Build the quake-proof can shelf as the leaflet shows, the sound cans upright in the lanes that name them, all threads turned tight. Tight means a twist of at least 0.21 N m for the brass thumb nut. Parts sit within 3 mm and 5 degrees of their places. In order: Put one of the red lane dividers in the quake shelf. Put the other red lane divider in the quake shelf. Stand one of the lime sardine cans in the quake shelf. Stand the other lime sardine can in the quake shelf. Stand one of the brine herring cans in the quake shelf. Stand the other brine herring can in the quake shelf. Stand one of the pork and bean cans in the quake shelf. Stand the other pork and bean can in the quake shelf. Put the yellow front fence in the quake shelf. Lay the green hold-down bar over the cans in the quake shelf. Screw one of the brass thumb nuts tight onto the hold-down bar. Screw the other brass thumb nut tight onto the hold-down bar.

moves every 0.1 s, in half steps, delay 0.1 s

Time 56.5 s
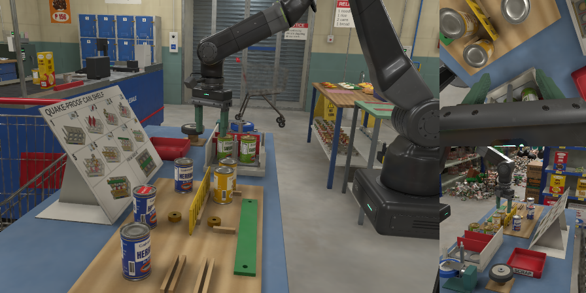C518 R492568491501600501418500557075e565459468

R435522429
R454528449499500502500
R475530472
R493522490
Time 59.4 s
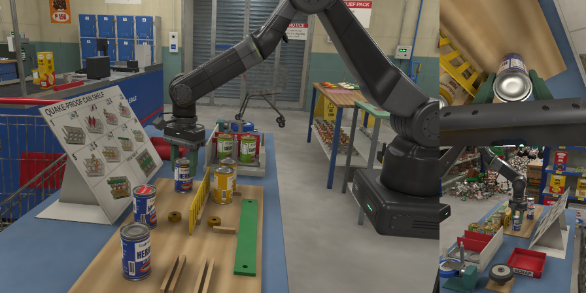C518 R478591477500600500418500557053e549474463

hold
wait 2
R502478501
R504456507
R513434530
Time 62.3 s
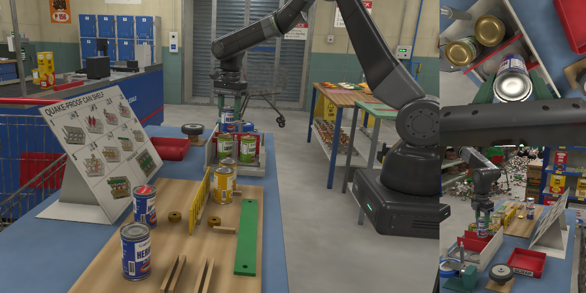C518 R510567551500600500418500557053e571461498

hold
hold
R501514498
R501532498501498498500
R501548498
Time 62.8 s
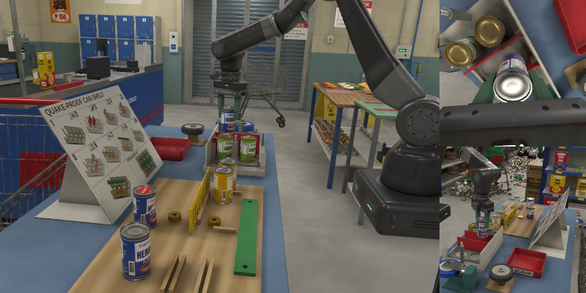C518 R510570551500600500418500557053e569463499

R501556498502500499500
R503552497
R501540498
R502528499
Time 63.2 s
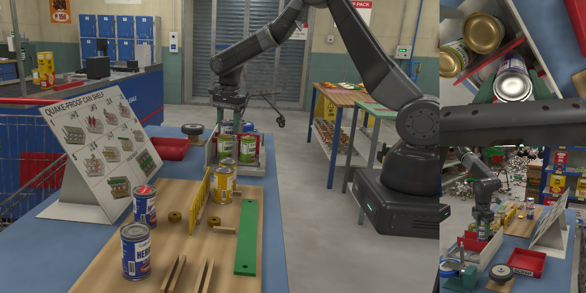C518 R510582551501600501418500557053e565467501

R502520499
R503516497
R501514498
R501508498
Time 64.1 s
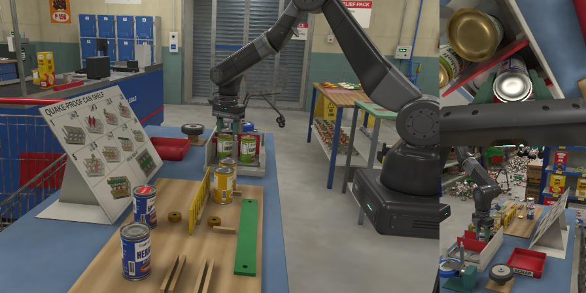C518 R510587551501600501418500557053e563469502

hold
hold
hold
R502486499
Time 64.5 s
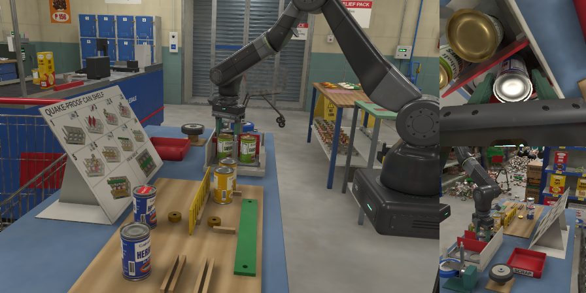C518 R510588550501600501418500557059e563470502

R502466499
R503446495
R502432491
R494430473500500500516
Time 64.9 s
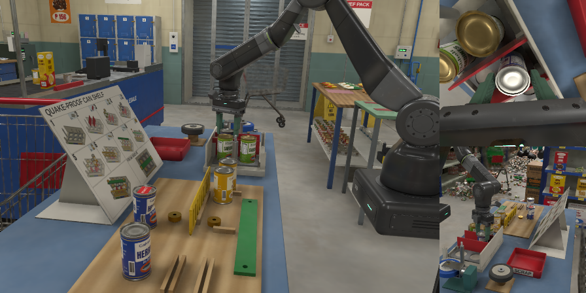C518 R510579550501600501418500557059e567465500

R485442442
R478462411
R472478391
R469490382
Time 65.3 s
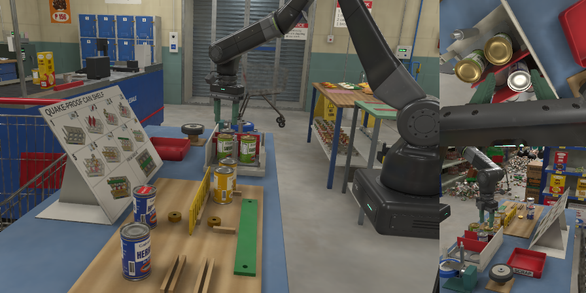C518 R506569536501600501418500557074e570459489

R469498380
R469500380
R471502379
R469502380
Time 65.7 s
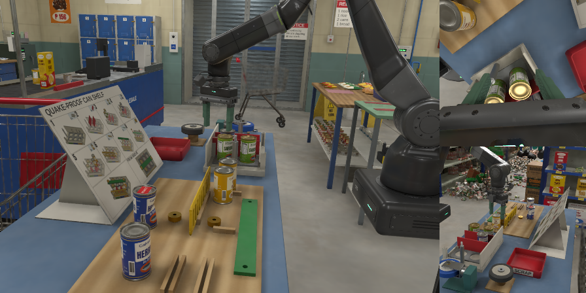C518 R499568510501600501418500557075e569457476

R469502382498500501500
R469502382
R469502382
R469502380
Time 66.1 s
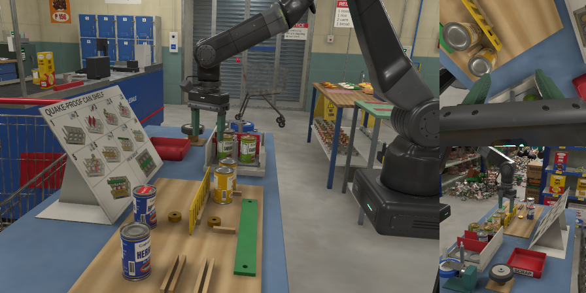C518 R491569480501600501418500557075e566458464

R469502382
R469502382
R471502381
R469500382
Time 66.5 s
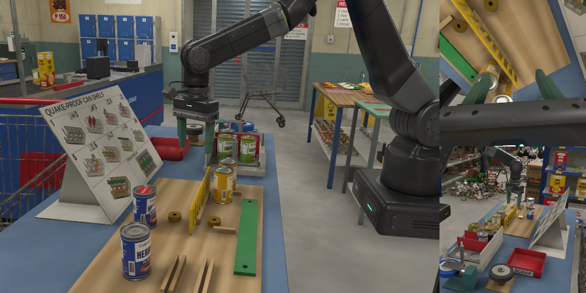C518 R484570454501600501418500557075e563462452

R469502382
R469502382
R469502382
R470502384
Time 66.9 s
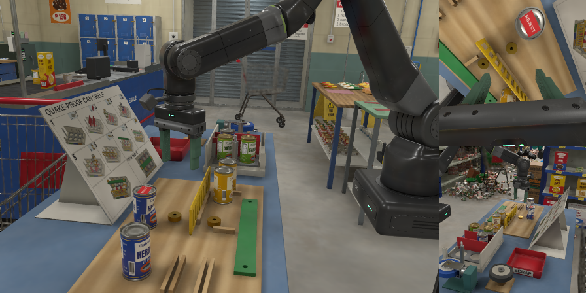C518 R478571430501600501418500557075e558469439

R470502384499500502500
R470502384
R470502384498500501500
R472506391
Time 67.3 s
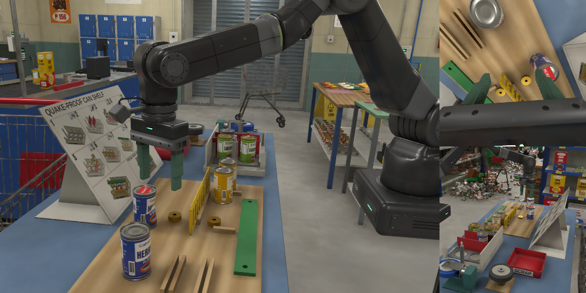C518 R471571404500600501418499557075e554480425

R477510407
R482514432
R491516463
R498514486
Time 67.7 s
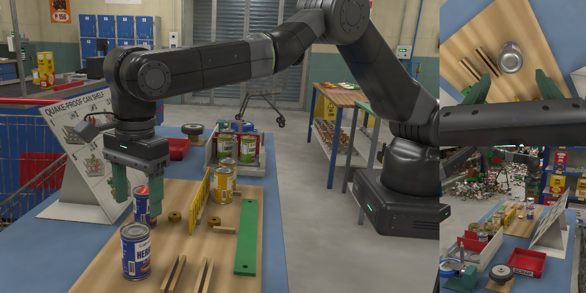C518 R466574385500600501418500557075e550492417

hold
hold
hold
hold
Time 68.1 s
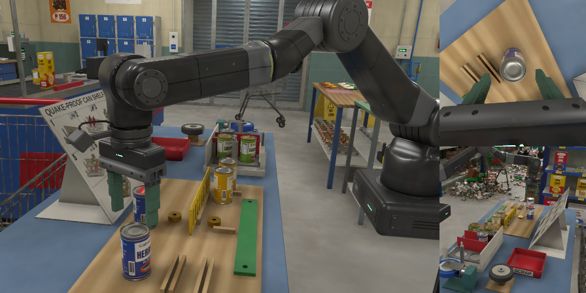C518 R466576384500600500418500557075e550492416

hold
R502498506
R502498508
R504498505
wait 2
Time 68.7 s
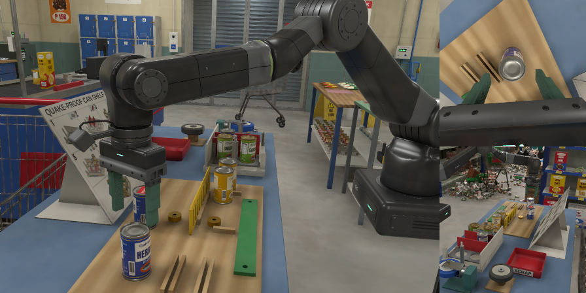C518 R466576385500600500418500557075e550492417

R502514501
R502534501
R500550500
R500554500
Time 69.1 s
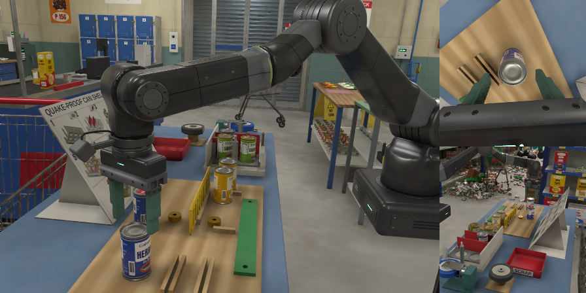C518 R466583385500600500418500557075e549495416

R502546501
R503536503498500501460
R502518501498500501460
R502504501501500502460
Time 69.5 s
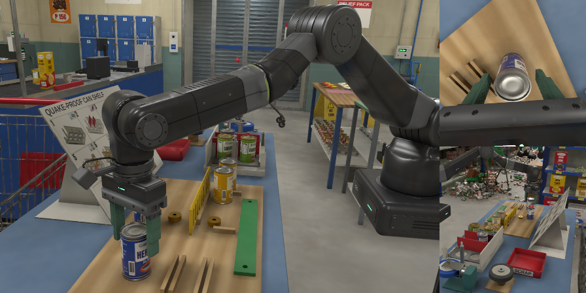C518 R466591385500600500418500557075e547498415

hold
R502498501500500500460
R501498502500500500490
R502498501500500500490
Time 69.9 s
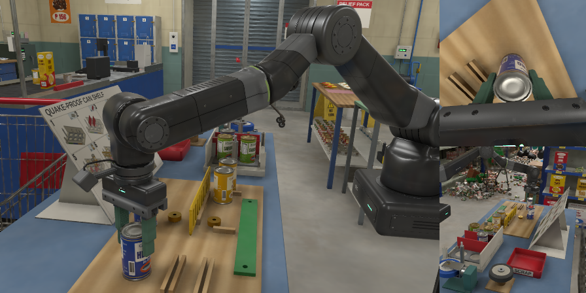C518 R466591385500600500418500557052e547498415

R502498501500500500490
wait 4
R503478503
R505456509
R513432531
R526422559
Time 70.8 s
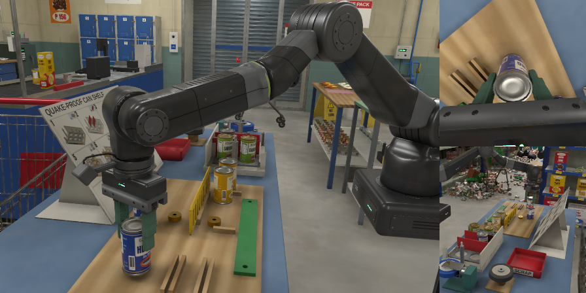C518 R466586386500600500418500557052e549492417

R533426584
R539438597
R543450604
R544458608
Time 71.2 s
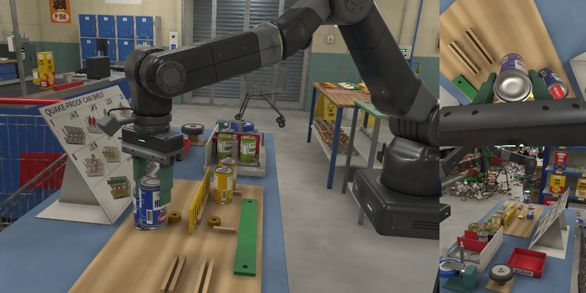C518 R474571405500600500418500557052e557474430

R545464610
R545468610
R545472612
R546474614
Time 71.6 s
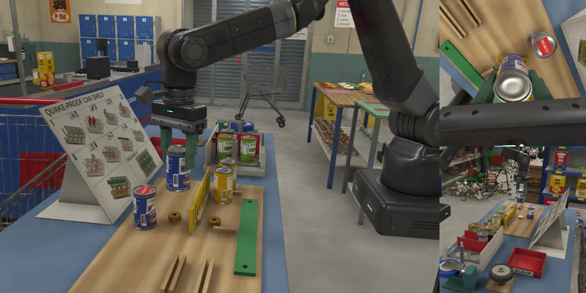C518 R483564429499600500418500557052e566461443

R546476614
R545478612
R545480612
R546482614
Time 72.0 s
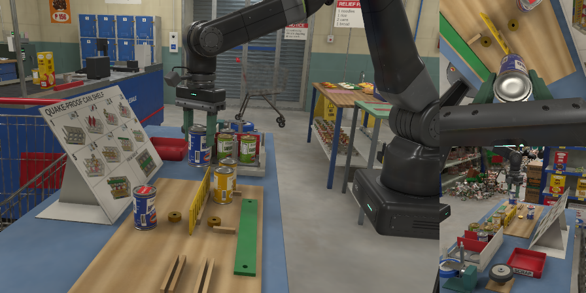C518 R493560453500600500418500557052e574454455

R546484614
R545484612
R545484612
R546486614
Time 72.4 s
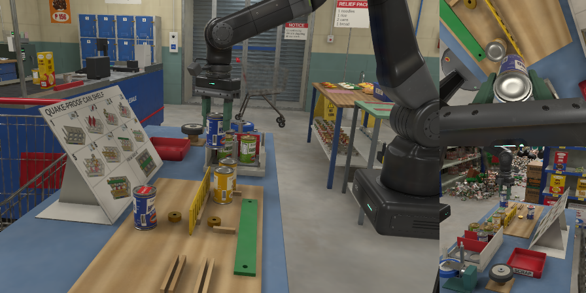C518 R502556478500600500418500557052e581449465

R546488614
R545490612
R545492612
R545494612
